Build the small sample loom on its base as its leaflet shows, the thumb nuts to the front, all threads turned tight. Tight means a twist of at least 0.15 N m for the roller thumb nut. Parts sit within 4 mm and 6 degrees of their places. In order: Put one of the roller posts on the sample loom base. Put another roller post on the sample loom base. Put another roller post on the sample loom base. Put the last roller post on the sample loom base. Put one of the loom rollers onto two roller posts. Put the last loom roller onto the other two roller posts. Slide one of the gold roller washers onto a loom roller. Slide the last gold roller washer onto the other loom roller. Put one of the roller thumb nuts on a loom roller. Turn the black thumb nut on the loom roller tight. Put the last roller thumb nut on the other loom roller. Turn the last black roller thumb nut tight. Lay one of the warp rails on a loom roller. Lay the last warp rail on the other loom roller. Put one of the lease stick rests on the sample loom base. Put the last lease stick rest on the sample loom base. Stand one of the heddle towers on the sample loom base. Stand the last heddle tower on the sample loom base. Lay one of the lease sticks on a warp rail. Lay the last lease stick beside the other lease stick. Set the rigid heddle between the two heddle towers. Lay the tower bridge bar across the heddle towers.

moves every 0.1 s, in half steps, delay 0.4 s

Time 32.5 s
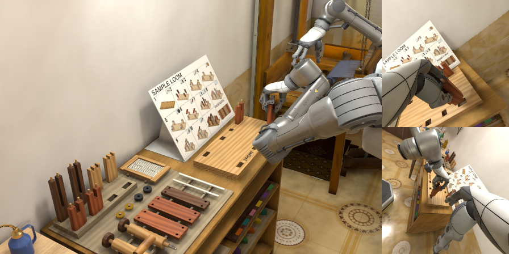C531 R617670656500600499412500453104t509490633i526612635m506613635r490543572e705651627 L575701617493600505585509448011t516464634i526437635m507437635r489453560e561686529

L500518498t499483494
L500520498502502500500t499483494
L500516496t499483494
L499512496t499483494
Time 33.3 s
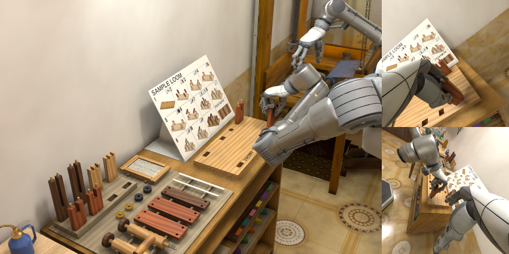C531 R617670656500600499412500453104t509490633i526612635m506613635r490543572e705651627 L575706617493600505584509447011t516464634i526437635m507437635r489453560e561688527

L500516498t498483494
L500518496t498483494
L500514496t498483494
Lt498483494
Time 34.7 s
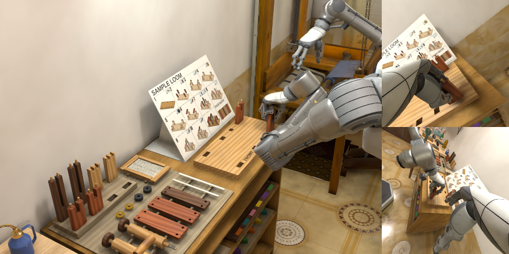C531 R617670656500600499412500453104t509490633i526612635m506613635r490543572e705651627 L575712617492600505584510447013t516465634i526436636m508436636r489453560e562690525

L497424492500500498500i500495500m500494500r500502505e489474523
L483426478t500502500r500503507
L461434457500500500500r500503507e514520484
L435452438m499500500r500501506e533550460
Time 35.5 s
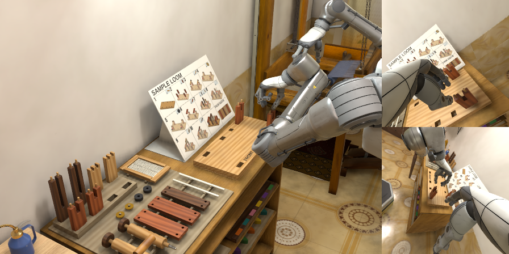C531 R617670657500600499412500453104t509490633i526612635m506613635r490543572e705651627 L568692610493600506584509447024t515469634i526430636m507429636r489457568e562690524

L412498429e448508433
L412496429500498502500e450506431
L410496430
L410496430
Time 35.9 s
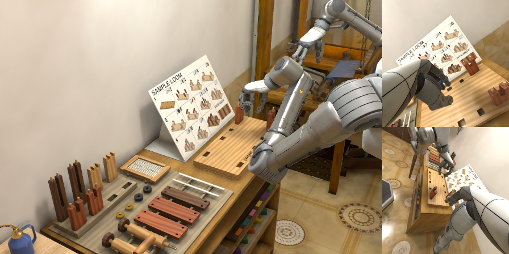C531 R617670656500600499412500453104t509490633i526612635m506613635r490543572e705651627 L548691595493600506584509447023t515469634i526430636m507430635r489457571e553695511

L410496428500500502500
L410496430e459492424
L410496430e459488422
L412496429
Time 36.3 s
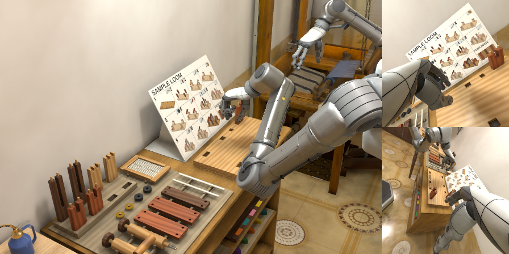C531 R617670656500600499412500453104t509490633i526612635m506613635r490543572e705651627 L529690580492600506584510447023t515469634i526430636m507430635r489457571e543697495

L412498429
L410496430500498502500
L410496430
L412496431
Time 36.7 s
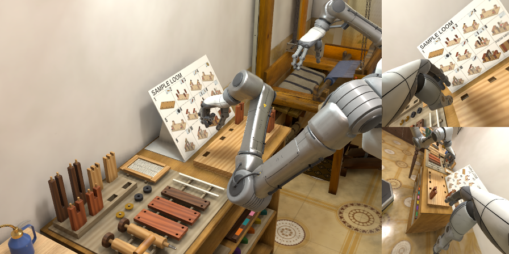C531 R617670656500600499412500453104t509490633i526612635m506613635r490543572e705651627 L513690568492599506584510447023t515469634i526430636m506430635r489457571e537695483

L412496431e478478431
L412496429
L412494429
L412494431
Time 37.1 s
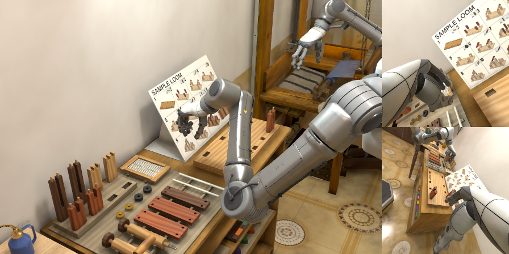C531 R617670656500600499412500453104t509490633i526612635m506613635r490543572e705651627 L493689553491599506584510447023t515469634i526430636m506430635r489457571e532693467

L414496431
L414496431502500502500
L412496431
L412496431
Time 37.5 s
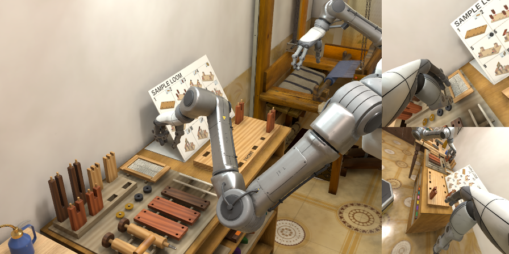C531 R617670656500600499412500453104t509490633i526612635m506613635r490543572e705651627 L474689538491599506584510447023t515469634i526430636m506430635r489457571e528688453

L412496431500498504500
L414494431
L414494431
L414496431
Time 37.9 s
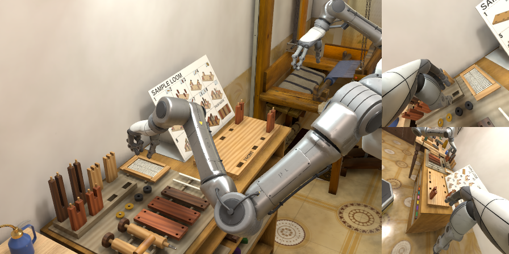C531 R617670656500600499412500453104t509490633i526612635m506613635r490543572e705651627 L453688522491599506584511447023t515469634i526430636m506430635r489457571e525681441

L414496431
L423508440
L443532459
L466554478
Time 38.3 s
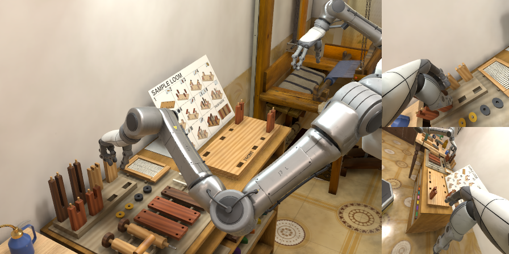C531 R617670656500600500412500453104t509490633i526612635m506613635r490543572e705651627 L434688508490599506584511447023t515469634i526430636m506430635r489457571e521674437

L485564492
L498568500
L504566502
L504560502
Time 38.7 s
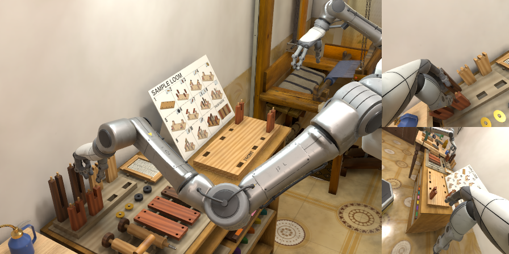C531 R617670656500600500412500453104t509490633i526612635m506613635r490543572e705651627 L420694498490599506584512448023t515469634i526430636m506430635r489457571e519670437

L504548500
L504528500
L504510500
L502500500
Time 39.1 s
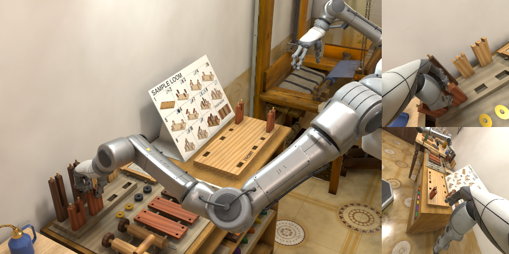C531 R617670656500600500412500453104t509490633i526612635m506613635r490543572e705651627 L420708498490599506584512448023t515469634i526430636m506430635r489457571e522676439

hold
hold
hold
hold
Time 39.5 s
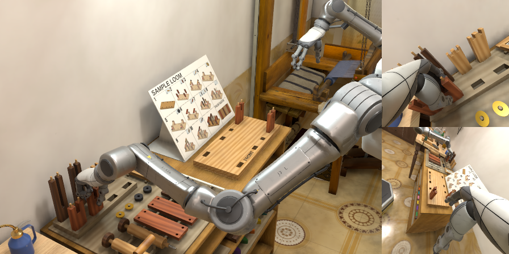C531 R617670656500600500412500453104t509490633i526612635m506613635r490543572e705651627 L420712498490599506584512448023t515469634i526430636m506430635r489457571e523677440

L506496503
hold
L504496500
Lr500500501
hold
Lt500499500i499502500m500501500
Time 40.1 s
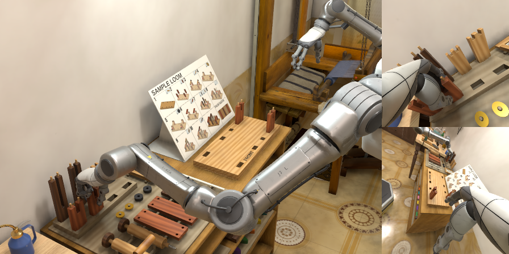C531 R617670656500600500412500453104t509490633i526612635m506613635r490543572e705651627 L420712499490599506584512448023t515469634i526430636m506430635r489457571e523678440

L504496500500498502500t501496500i499506500m500505500
L504492502498496504500t501495500
Li500506500m500505500
L504496502498500502500t501496500i500506500m500505500
Lt500501500i500502500m500505500r500500499
Lt500498499i500503499m500501499
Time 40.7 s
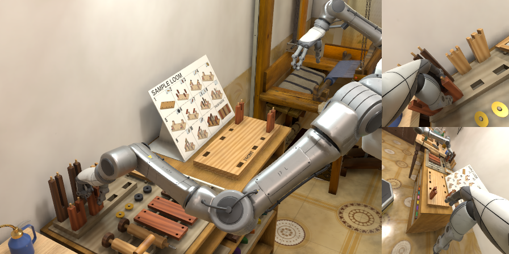C531 R617670656500600500412500453104t509490633i526612635m506613635r490543572e705651627 L420712499489599506585513448018t516467634i525433636m506432636r489457572e523678440

Lt501490497i499505498m500503498r500500498
L502496500t502483495i499508497m500505497r500500497
L502482498t502481494i498509497m500507497r500500497
L502466498t502482495r500500497
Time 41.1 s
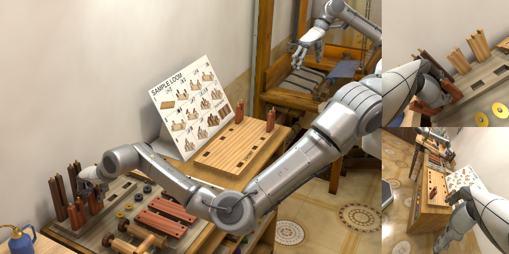C531 R617670656500600500412500453104t509490633i526612635m506613635r490543572e705651627 L420712499488599504585513449014t516467635i526437636m507437636r489457572e523678440

L508446503t502483495m499508497r500500497
L517434512t502483495r500500497
L537432529t501483494i499510496r500500497
L555440545500500498500t501483494r500499497
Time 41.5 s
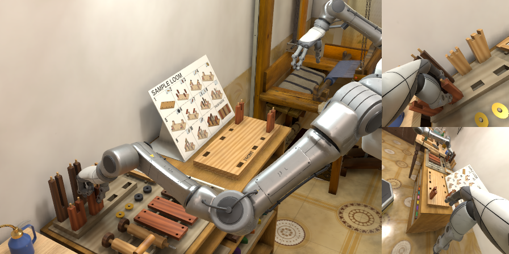C531 R617670656500600500412500453104t509490633i526612635m506613635r490543572e705651627 L420710499488599504585513449011t516464634i526437636m507436635r489457568e522677440

L571462559t501483494r500499497
L580484568t501483494r500499497
L586496573t501483495r500499498
L586498573500502496500t502483494r500499498
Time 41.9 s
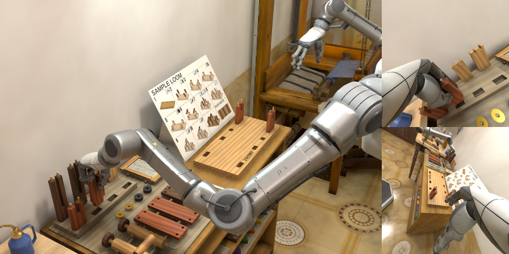C531 R617670656500600500412500453104t509490633i526612635m506613635r490543572e705651627 L425697503487599504585513449011t516464634i526437636m506437635r489457565e522675439

L586498573t502483494r500499499
L586498573t502482494r500498499
L586498573500500498500t502483494
L584498571t502483495
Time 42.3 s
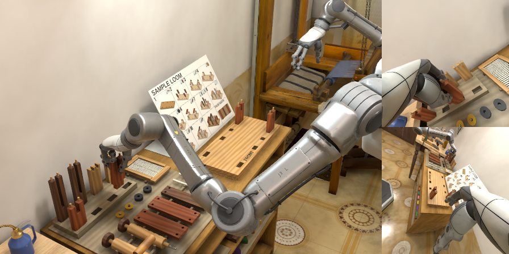C531 R617670656500600500412500453104t509490633i526612635m506613635r490543572e705651627 L442694518488599504585513449011t516464634i526438635m506437635r489455561e525681443

L584498571t502483495
L586498571500502496500t502483494
L586498573t502482494
L584498571t502482494e508514562
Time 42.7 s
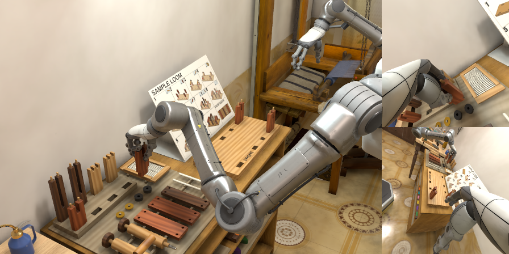C531 R617670656500600500412500453104t509490633i526612635m506613635r490543572e705651627 L459694533489599505585512449011t516464634i526438635m506437635r489453560e528687451

L582498571t502483495e510512564
L582496571500500498500t502483495e514512568
L584498571t502483494
L584498571t502482494
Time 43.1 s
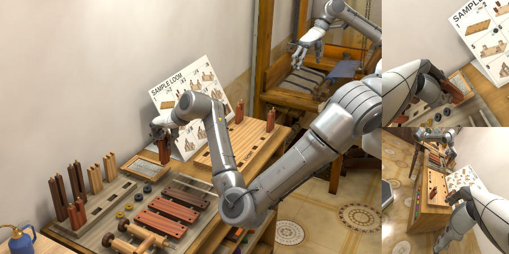C531 R617670656500600500412500453104t509490633i526612635m506613635r490543572e705651627 L477694548490599505585511448011t516464634i526438635m506437635r489453560e531692463

L582502569500502498500t502482494
L578508566499502496500t502483494
L557526545t502483494
L529542524t502483494
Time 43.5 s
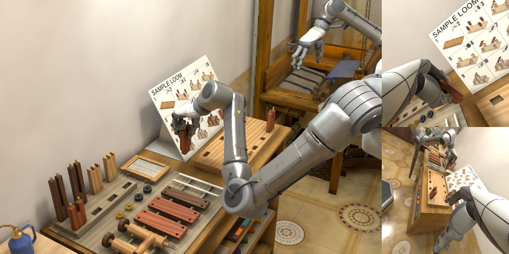C531 R617670656500600500412500453104t509490633i526612635m506613635r490543572e705651627 L495694564491599505585510449011t516464634i526438635m506437635r489453560e535695477

L511536505t502482494
Lt502482494
Lt502482494i497509497
Lt502483495
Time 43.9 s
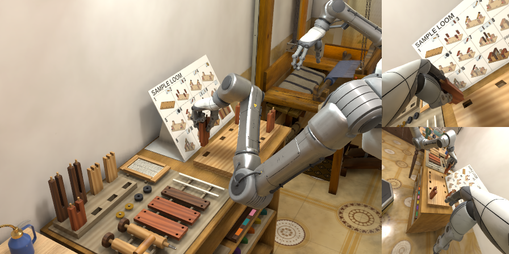C531 R617670657500600499412500453104t509490633i526612635m506613635r490543572e705651627 L508696575492600504585508448011t516464634i526438635m506437635r489453560e539696486

Lt502483495
Lt502483494
L498498498t502483494
L497500496t502483494
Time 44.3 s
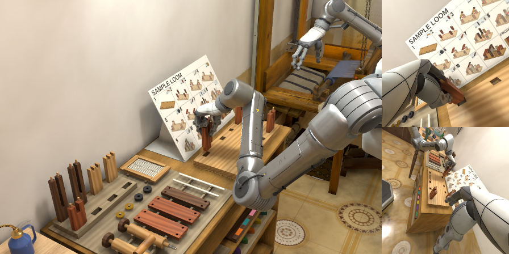C531 R617670656500600499412500453104t509490633i526612635m506613635r490543572e705651627 L509701576493600504585508448011t516464634i526437636m506437635r489453560e542698485

Lt501483494
Lt501483494
Lt501483494
Lt501483494
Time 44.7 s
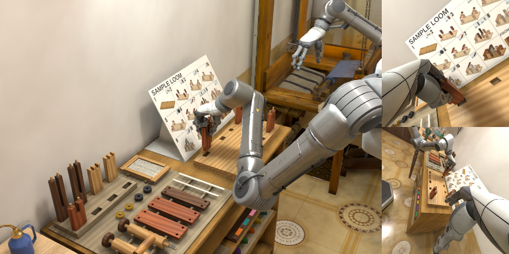C531 R617670656500600499412500453104t509490633i526612635m506613635r490543572e705651627 L509701576493600504585508448011t516464634i525437636m506437635r489453560e541698485

L500500498t501483494
L500508500t501483494e497498496
L500518500500502502500t501483494m500507496
L500520500t501483494
L500518500t501483495
L502512500500500500500t501483495m500507497
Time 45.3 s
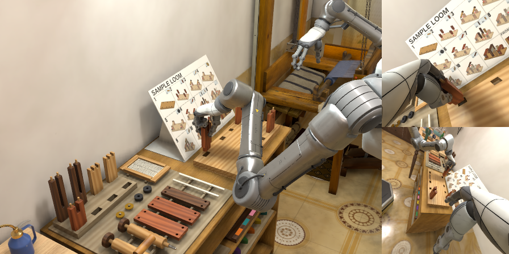C531 R617670656500600499412500453104t509490633i526612635m506613635r490543572e705651627 L509702576493600504585508448011t516464634i525437636m506437635r489453560e541698484

L502508498t501483495
L500508498t501483494
L500512498t501483494
L500516498t501483495
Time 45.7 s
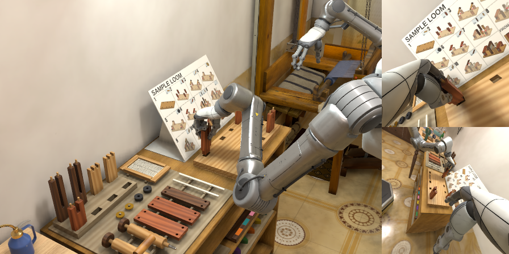C531 R617670656500600499412500453104t509490633i526612635m506613635r490543572e705651627 L509706577492600504584509447011t516464634i525437636m507437635r489453560e542699483

L500518498t501483495
L500518496t501483495
L500514496t501483494
L500508498t501483494
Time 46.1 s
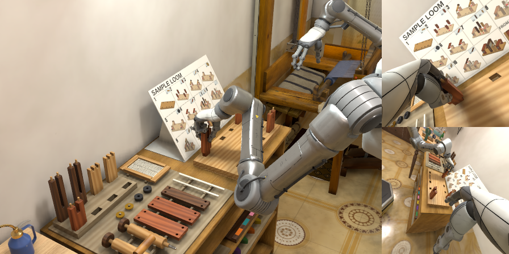C531 R617670656500600499412500453104t509490633i526612635m506613635r490543572e705651627 L509708577492600504584509447011t516464634i525437636m507437635r489453560e543699482

Lt500483494
Lt500483495
Lt500483495
Lt500490497i499506498m500504498
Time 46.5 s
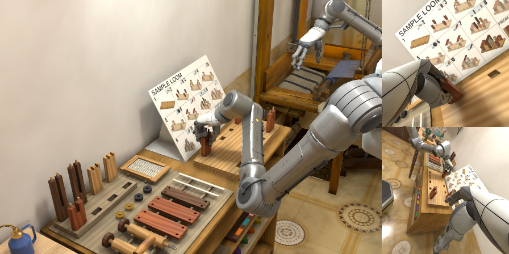C531 R617670656500600499412500453104t509490633i526612635m506613635r490543572e705651627 L509712576492600504584509447011t516464634i525437636m507437635r489453560e544701481

Lt500498500i500501500m500501500
L500500498498500502500t500501500i500499500m500499500
hold
L500490498500500500500i500499500m500499500
L500466498t500501500i500499500m500499500
L499440496t499504500i500496500m500496500
L497426492t499505500i500494500m500495500r500502504e475478523
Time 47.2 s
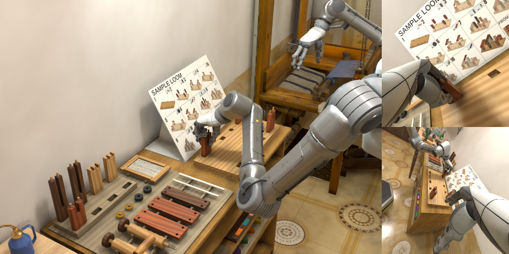C531 R617670656500600499412500453104t509490633i526612635m506613635r490543572e705651627 L509712576491600503584509447014t516466635i525436636m507435635r489453560e544700481

L488424480t500503500r500501505e468474514
L465434457r500501506
L443450437t500499500r500501506
L429472425i500500499r500501505
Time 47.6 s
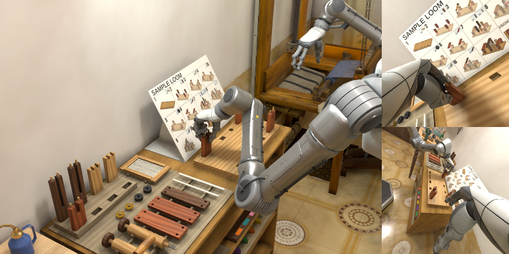C531 R617670656500600499412500453104t509490633i526612635m506613635r490543572e705651627 L508704576492600503584509447019t515468635i525433636m507433635r489453560e541698484

L421486420502500500500r500502504
L419494419
L419494421r500501502e479482429
L419494421e478478431
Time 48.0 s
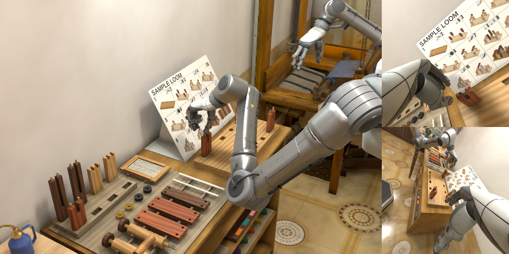C531 R617670656500600499412500453104t509490633i526612635m506613635r490543572e705651627 L500692567492600503584509447024t515470634i525429636m507430635r489455568e534694478

L419494419
L419494419502498502500
L419494421
L419494421
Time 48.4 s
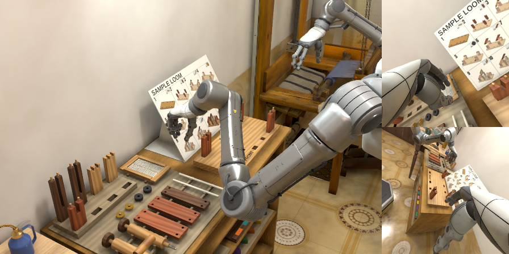C531 R617670656500600499412500453104t509490633i526612635m506613635r490543572e705651627 L483691550492600504584509447024t515469635i525429635m507430635r489457571e530690462

L419494421
L421494422
L421494422
L421492420502498502500
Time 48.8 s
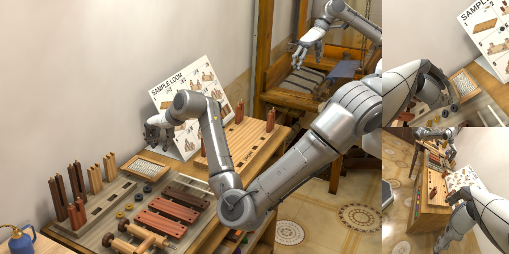C531 R617670656500600499412500453104t509490633i526612635m506613635r490543572e705651627 L465690533491600505584510447024t515469635i525429635m507430635r489457572e527686450

L421492420
L421494422
L421494422
L421492422
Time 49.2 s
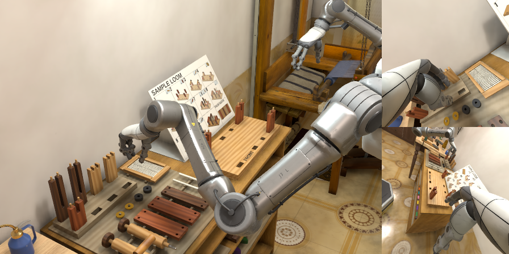C531 R617670656500600499412500453104t509490633i526612635m506613635r490543572e705651627 L448689517492600505585510447024t515469635i525429635m507430635r489457572e525680441

L421492422501500504500
L421494422
L428504429
L444526447
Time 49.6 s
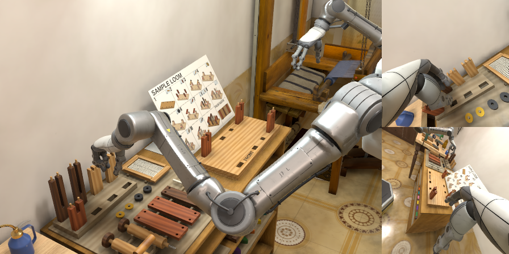C531 R617670656500600500412500453104t509490633i526612635m506613635r490543572e705651627 L430688500491599505585510448024t515469635i525429635m507430635r489457572e521673436

L464548469
L483562488
L496566500
L502566502
